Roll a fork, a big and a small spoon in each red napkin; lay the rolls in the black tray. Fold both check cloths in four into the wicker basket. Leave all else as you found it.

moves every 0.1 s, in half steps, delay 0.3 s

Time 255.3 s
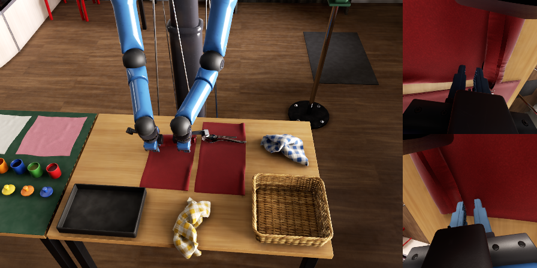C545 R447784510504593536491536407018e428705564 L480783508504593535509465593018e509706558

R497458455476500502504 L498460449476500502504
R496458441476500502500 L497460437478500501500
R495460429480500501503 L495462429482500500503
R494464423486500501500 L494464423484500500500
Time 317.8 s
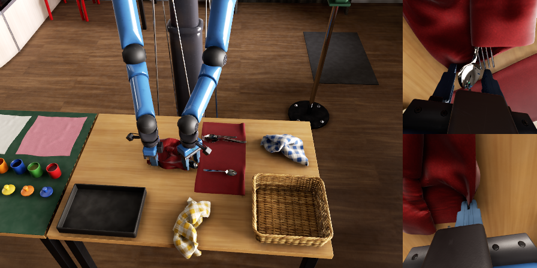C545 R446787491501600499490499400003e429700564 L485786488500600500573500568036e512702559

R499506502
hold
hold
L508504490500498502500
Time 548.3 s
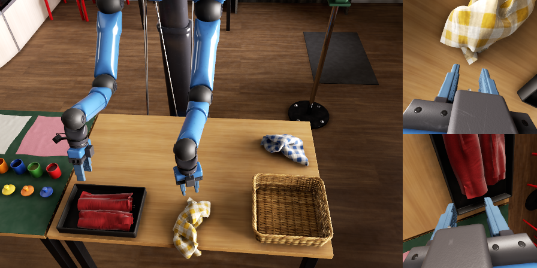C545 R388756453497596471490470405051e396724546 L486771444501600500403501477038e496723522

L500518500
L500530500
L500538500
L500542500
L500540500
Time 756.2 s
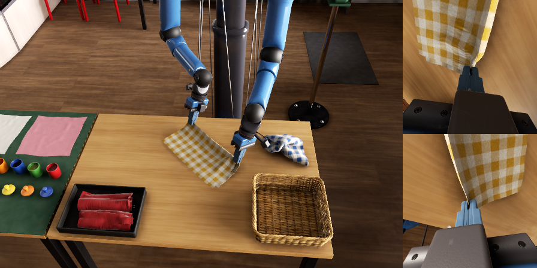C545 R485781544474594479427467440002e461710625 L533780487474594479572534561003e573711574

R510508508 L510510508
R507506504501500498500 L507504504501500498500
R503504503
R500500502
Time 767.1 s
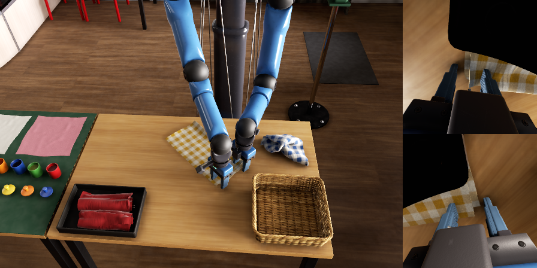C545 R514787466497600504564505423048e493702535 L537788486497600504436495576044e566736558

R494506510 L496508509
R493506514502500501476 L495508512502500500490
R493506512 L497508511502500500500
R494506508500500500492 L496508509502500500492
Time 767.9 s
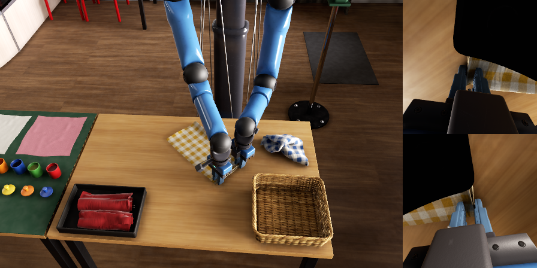C545 R512787468497600504564505423017e492708539 L536787488496600505436493576015e566737559

R490510511502500500494 L494508510502500500495
R490510509 L496510507
R492510508 L497510505
L497508505
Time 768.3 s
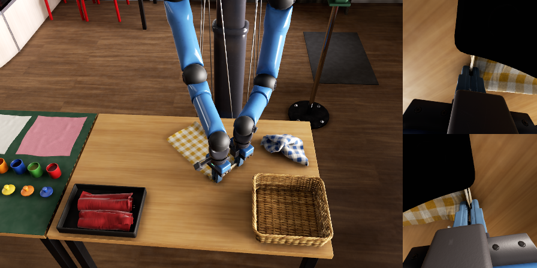C545 R511787469497600504564505424003e491711542 L535787490496600505436494576004e566737560

R495508503
hold
hold
hold
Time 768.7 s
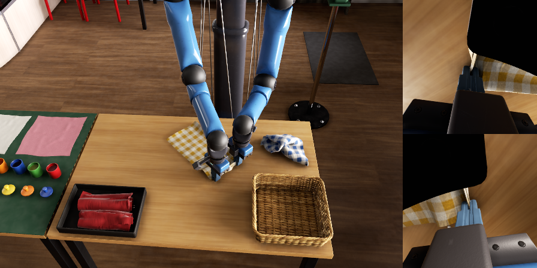C545 R511787470497600503564504424003e490714543 L534787490496600505435494576003e566737561

R496504501 L500504502
R496494501e500488500 L500494502e500488500
R496480501500500502500e500474500 L500480500e500472500
R498464500e500462500 L500466500e500462500
R500452502e500460502 L500454502e500458500
R500446502e499460502 L500448502e500458500
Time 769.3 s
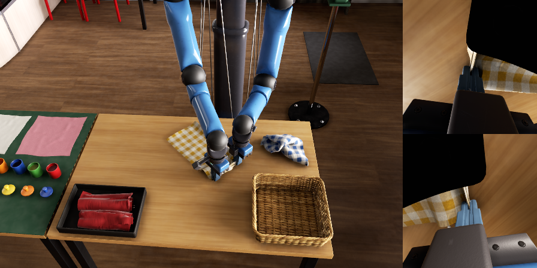C545 R510787471497600504564505424003e490713544 L534786491496600505436493576003e566737561

R500454500e500460500 L500454502e500458500
R498458500e500460500 L500456500e500460500
R498462499e500460500 L500460500e500460500
R500462500e500460498 L500462500e500460500
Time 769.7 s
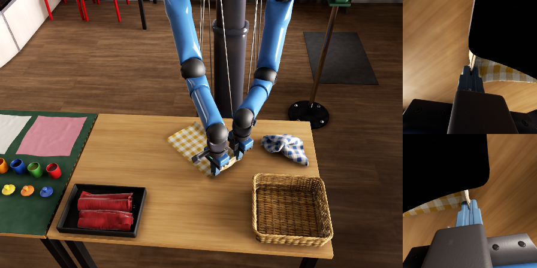C545 R510777471497600504564505424003e490704544 L534777491496600505436493576002e566728561

R500460500e500460500 L500462502e500460500
R500458500e500460500 L500460502e500460500
R500460500e500460500 L500460500e500460500
R500462500e500460500 L500462500e500460500
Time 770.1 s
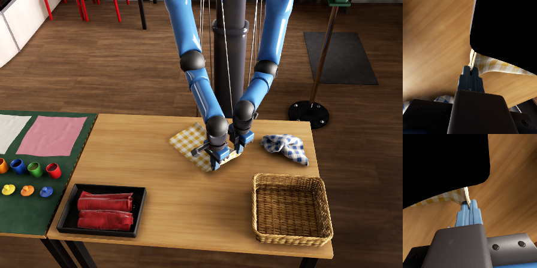C545 R510768471497600504564505424003e490695544 L534768491496600505436493576002e566719561

R500462500e500460500 L500460500e500460500
R500460500e500460500 L500460500e500460500
R500462500e500460500 L500462500e500460500
R500462500e500460500 L500462502e500460500
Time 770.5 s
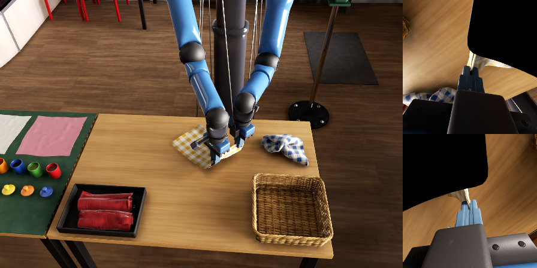C545 R510759471497600504564505424003e490686544 L534759491496600505436493576002e566710561

R500466502e500460500 L500466502e500460502
R500476500e500462498 L500476500e500466502
R498490500e500480498 L500490500e500482502
hold
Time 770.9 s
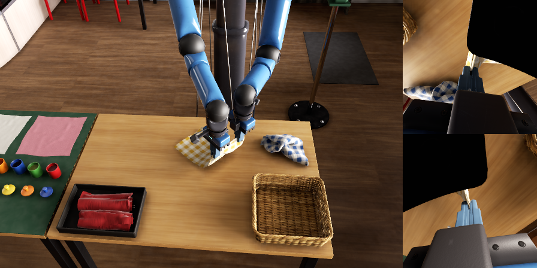C545 R510750471497600504564505424003e490677544 L534750491496600505436493576002e566701561

R500500500
hold
hold
hold
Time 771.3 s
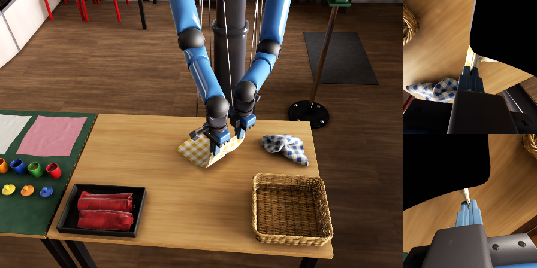C545 R510747471497600504564505424003e490672543 L534747491496600505436493576002e566696561

R495500505 L496500507
R490502511498500499500 L491500513498500499500
R486502518497500495500 L488502517495500497500
R482504521497500495500 L484504520493500498500
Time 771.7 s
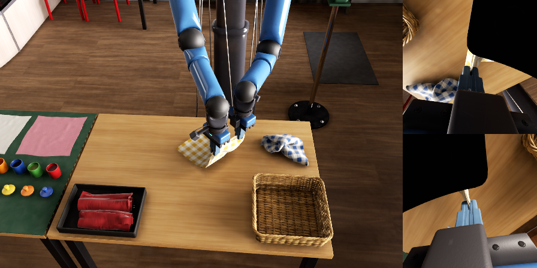C545 R510747471497600504564505424003e490673543 L534747491496600505435493576002e566696561

R482506521497502495500 L480506521493502498500
R482506521497502495500 L483506523493500498500
R482506521497500495500 L484506520493500498500
R482508521497500495500 L484508520493500498500
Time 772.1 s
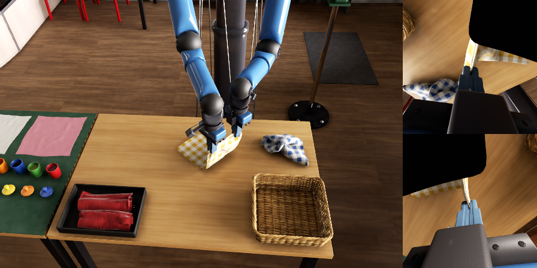C545 R506748475500600501564501423003e486681551 L530748495498600501436498577002e566698566

R482510521497500495500 L482508521493500498500
R484510518497500495500 L483508523495500495500
R484510518495500495500 L483510523495500495500
R482510521495500495500 L482510521493500498500
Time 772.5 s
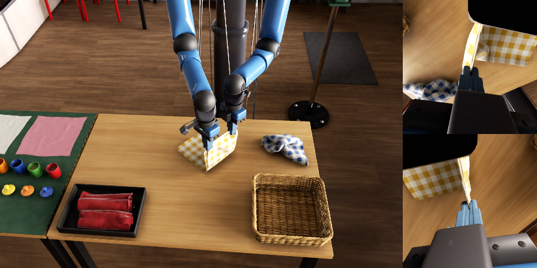C545 R503750479504600499564497423003e483685557 L527750499500600496436503577002e567699570

R482510521497500495500 L482510521494500499500
R484510518499500494500 L483512523496500499500
R482512519497500497500 L484512520495500497500
R482512521497500497500 L484512520495500497500
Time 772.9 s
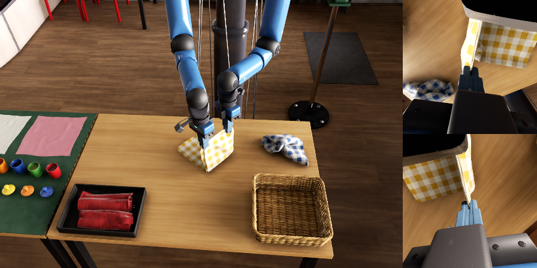C545 R499752484508600495563491423003e480690564 L523752504502600491436508576002e567700574

R484512518499500496500 L482512521496500499500
R484514518499502496500 L482514521496500499500
R482516521497502497500 L483516523
R482516519 L483516523498500499500
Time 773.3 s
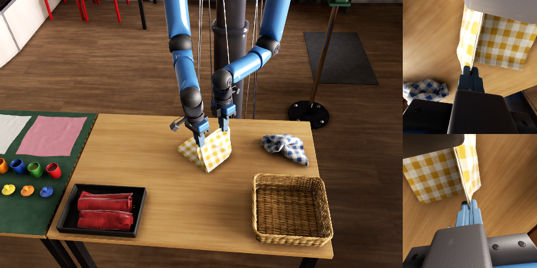C545 R496755488512599494563488423003e477693570 L519755509504599487436512576002e568700577

R482518519500500498500 L482516521496500499500
R484518518499500496500 L482518521
R484520520 L482520521498500500500
R484520518500500498500 L483522523
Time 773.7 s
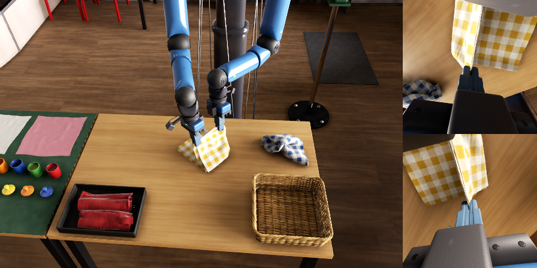C545 R492759493514599493562485423003e475696576 L515759513505599485436515575002e569700579

R484522518500500498500 L482522521498500500500
R484520518500500498500 L484520520
R484520518500500498500 L484520520498500499500
R485520516500500498500 L484520518
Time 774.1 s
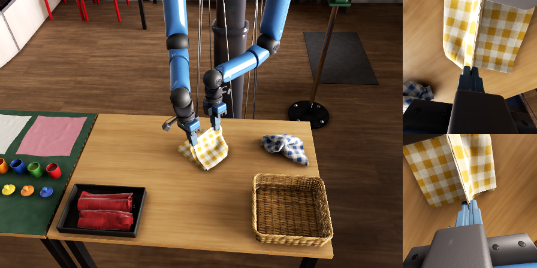C545 R488763497516598492562484423003e473697580 L511763518505598483436516575002e569701581

R485520516500500498500 L486518518
R485520516 L486518518
R487520515500500498500 L486520518498500500500
R487518513 L487518515
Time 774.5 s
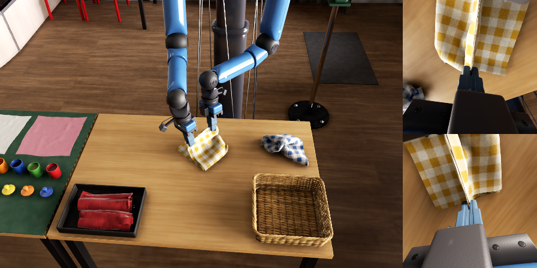C545 R485768501518598492562483423003e472698584 L508768522506598481436518575002e568701581

R487518515 L487518515
R487520515498502499500 L487518515500500498500
R487520513 L487518515
R487520513500500498500 L489518515498500500500
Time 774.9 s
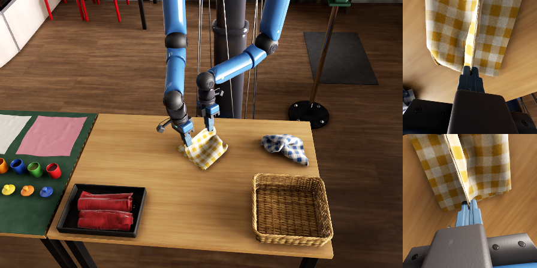C545 R482772504519598492562482423003e471699587 L505772526505598480436519575002e567701581

R489520513 L489518515498500500500
R489518513 L489520515
R488518511498500499500 L489520513500500498500
R490520511 L489518513
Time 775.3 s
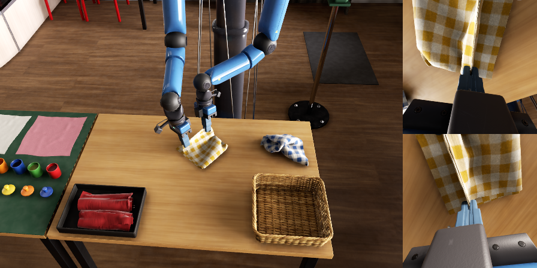C545 R480777508521597491561480423003e471700590 L502777529506598479436520574002e565700581

R490518511 L491516513
R492514508 L492514510498500500500
R493510506500500498500 L496510507
R495508505 L497508505
